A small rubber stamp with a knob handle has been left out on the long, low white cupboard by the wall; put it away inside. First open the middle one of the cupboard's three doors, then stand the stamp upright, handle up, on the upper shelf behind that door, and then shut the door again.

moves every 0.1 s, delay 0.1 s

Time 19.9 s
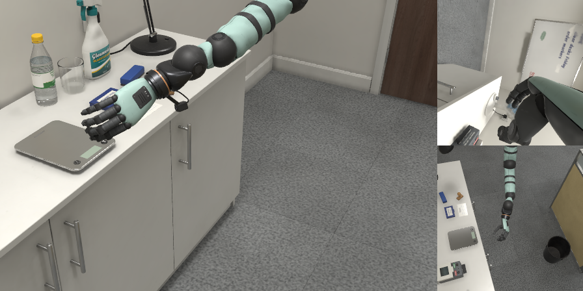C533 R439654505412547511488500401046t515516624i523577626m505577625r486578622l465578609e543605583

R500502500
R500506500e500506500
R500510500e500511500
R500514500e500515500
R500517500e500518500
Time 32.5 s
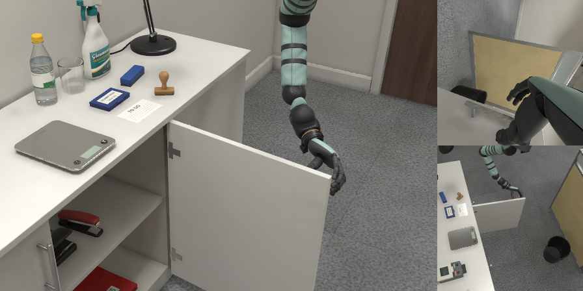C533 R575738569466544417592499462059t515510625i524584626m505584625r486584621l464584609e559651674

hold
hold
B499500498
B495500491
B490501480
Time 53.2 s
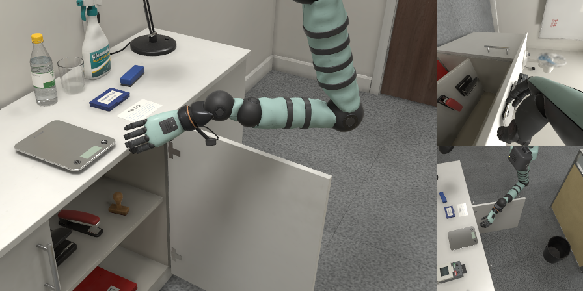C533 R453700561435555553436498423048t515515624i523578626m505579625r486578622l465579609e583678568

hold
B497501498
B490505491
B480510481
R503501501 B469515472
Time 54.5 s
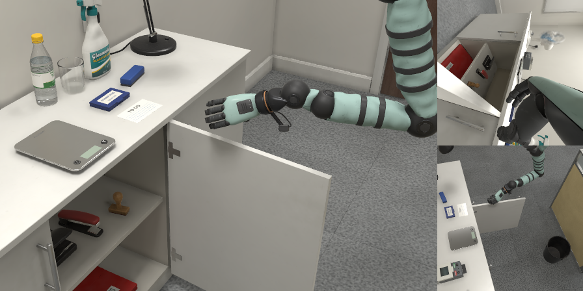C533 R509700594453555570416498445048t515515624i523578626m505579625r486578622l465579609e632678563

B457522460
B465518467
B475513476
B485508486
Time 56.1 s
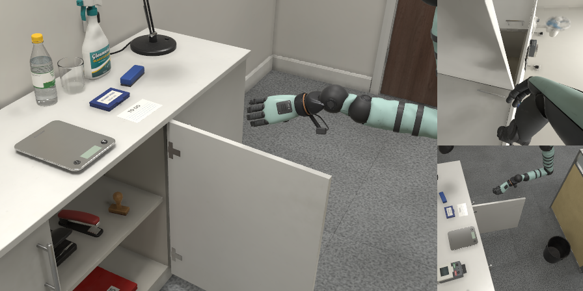C533 R535708608464553576410500457048t515515624i523578626m505579625r486578622l465579609e655678553

R504549512502497498500
R504549499501493497500
R503545486500490498500
R500534478500490499500
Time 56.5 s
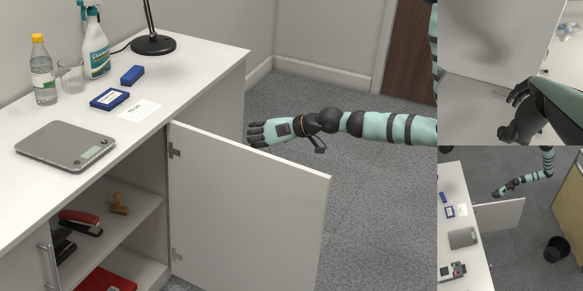C533 R536729610460553575413504451048t515515624i523578626m505579625r486578622l465579609e649679548

R497521475499491500500
R493510475499492500500
R490505475499492500500
R486502471499491501500
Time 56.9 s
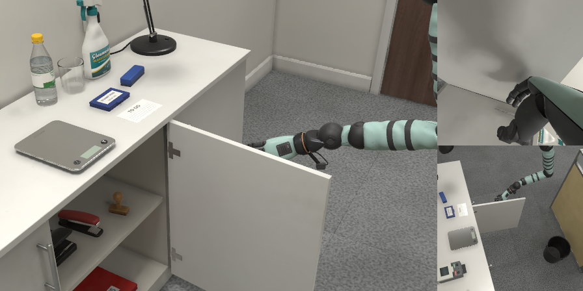C533 R534737599451554569420504439048t515515624i523578626m505579625r486578622l465579609e650679548

R483500466498491502500
R480500459498490501500
R479499459499490501500m500504500
R477498464500491501500
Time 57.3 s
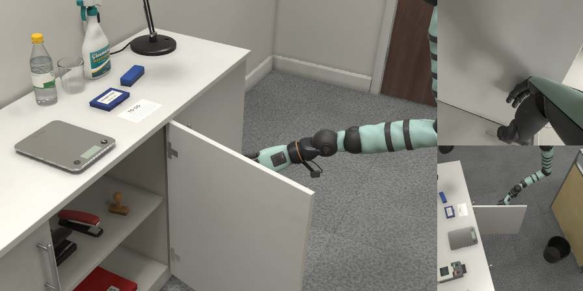C533 R526737583441554560430501429048t515515624i523578626m505578625r486578622l465579609e650680554

R474499467500492501500
R471500468499493501500m500499500
R469499470499494501500
R467499473500495501500
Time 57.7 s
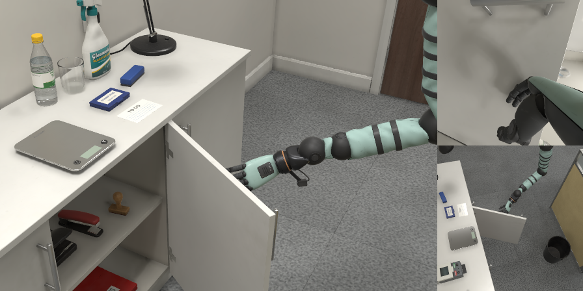C533 R514737568433553552438500421048t515515624i523578626m505579625r486578622l465579609e644682562

R465500475500496501500
R463500477500497500500
R460499479500498500500r500502500
R459499482r500503500
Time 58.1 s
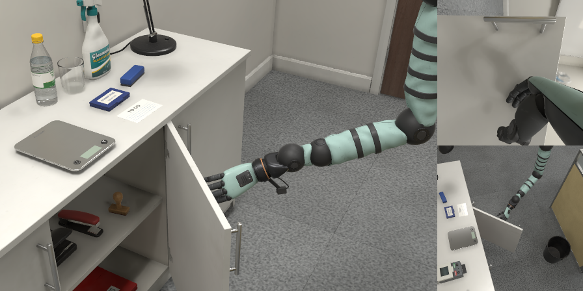C533 R498737557430552549442500418048t515515624i523578626m505578625r487577621l465579609e629684564

R459500486
R458500489r500501500
R458499491
R462499494499501499500
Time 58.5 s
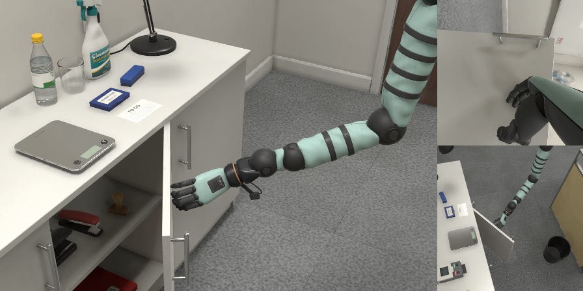C533 R480737551430552549443500418048t515515624i523578626m505578625r486579621l465578609e610683562

R467500497
R471500500499501498500
R472499501499502498500
R473498502499502498500
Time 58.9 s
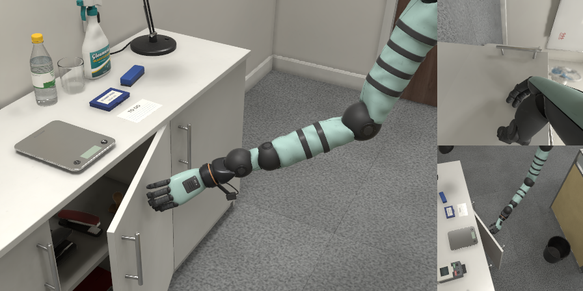C533 R465737550432554549441500419048t515515624i523578626m505578625r486579621l465579609e593679559

R475498503499501498500
R480499504499501498500
R483499504499502498500
R486499503499502498500
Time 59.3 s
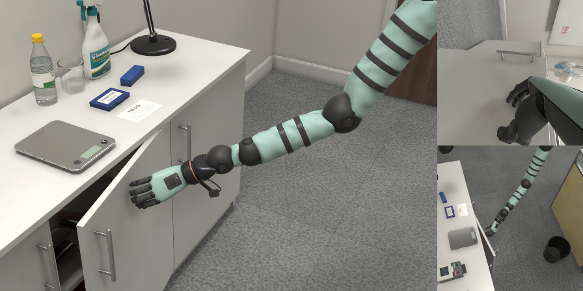C533 R455736552435557550439500421048t515515624i523578626m505578625r486579621l465579609e580673558

R486498503499501498500
R485497504499501498500
R485497505498501498500
R488497504498501498500
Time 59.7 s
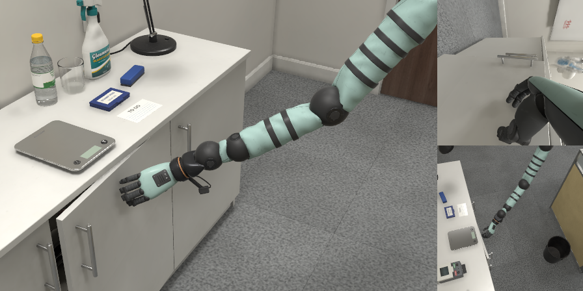C533 R448735553438559551437501422048t515515624i523578626m505578625r486579621l465579609e571668558

R492497504499501498500t500498500i500501500m500502500r500501500l500502500
R498498500t500495500i500505500m500506500r500505500l499505500
R504498495t500492500i501508500m500509500r499508500l498508500
R512498489t500490500i501510500m500510500r499510500l498509499
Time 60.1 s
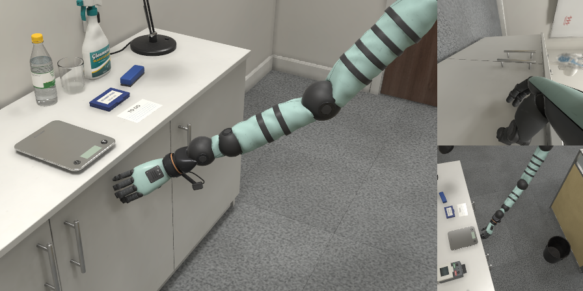C533 R446734554439562550437501423054t515512624i524581626m505582625r486582621l465582609e566664558

R519495484501500501500t500489500i501511500m500511500r499511500l498509498
R526492481t500488500i501511500m500511500r499511500l498508497
R531489481t500488500i501511500m500511500r499510500l498508497
R532487484t500489499m500511500r499508500l498508496
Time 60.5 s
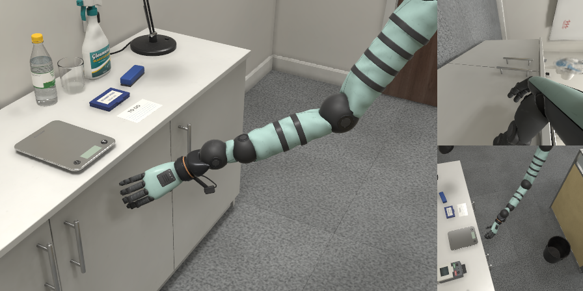C533 R455731547439561551437501423082t515498625i525596626m505596625r485596622l462594607e578672556

R528487487499500500500t500492498i501506499m500509500r499507500l498507497
R520491491i501505499r499506500l499504498
R512494495
R505497498r500502500
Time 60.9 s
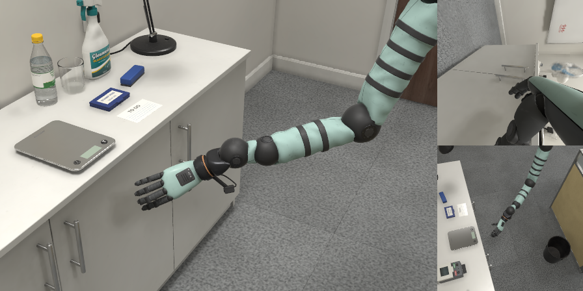C533 R466727542439561550437500422096t515489623i526605625m505606625r484605622l460602603e592678556

hold
R500500500
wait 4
R499500500
hold
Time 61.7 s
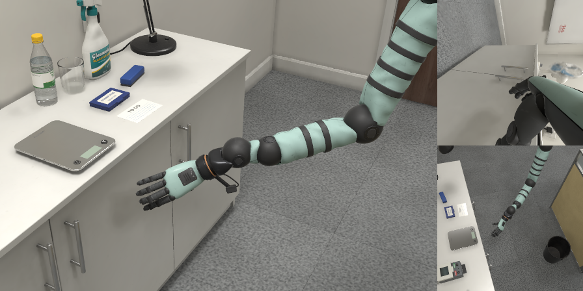C533 R467726541439561550437500423096t515488623i526606624m505606625r484606622l460602603e593679556

hold
hold
hold
hold
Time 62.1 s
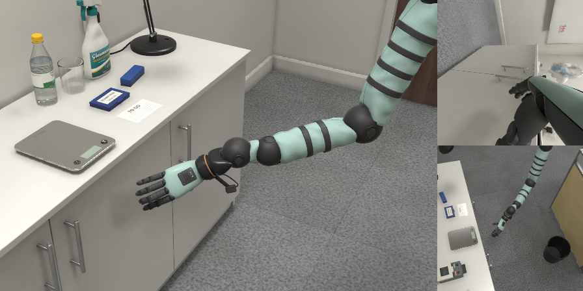C533 R467726541439561550437500423096t515488623i526606624m505606625r484606622l460602603e593679556

hold
hold
hold
hold
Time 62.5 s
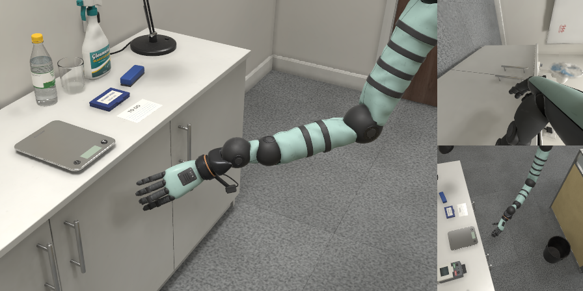C533 R467726541439561550437500423096t515488623i526606624m505606625r484606622l460602603e593679556

done
